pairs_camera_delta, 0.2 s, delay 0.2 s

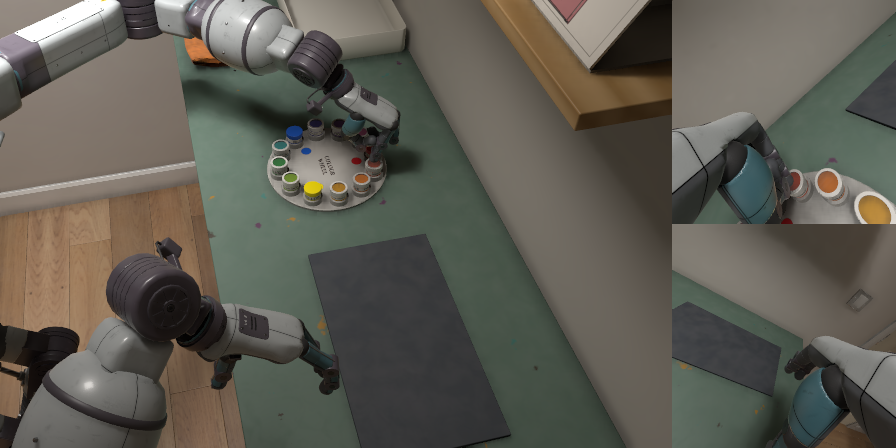R -86 206 970, 0 67 74, 100 -4 4, 119, tips 21 -14 152, 30 130 154, 6 130 155. L 80 -147 1509, 2 67 74, -100 -1 3, 0, tips 29 -53 100, 26 -58 153, 8 -54 93. Base. Camera 1088, 0 -67 -74

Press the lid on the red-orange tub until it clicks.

R: position x=+2 y=+0 z=+1 rotation rx=+0.0 ry=-0.1 rz=+0.1 thumb thumb_x=+0 thumb_y=+0 thumb_z=+0 index index_x=+0 index_y=+0 index_z=+0 | L: position x=-1 y=-3 z=-4 rotation rx=+0.4 ry=-0.7 rz=+0.7 thumb thumb_x=+0 thumb_y=-2 thumb_z=-1 index index_x=-1 index_y=-3 index_z=+1 middle middle_x=+0 middle_y=+0 middle_z=+0 | base forward=+0 left=+0 turn_left=+0.0
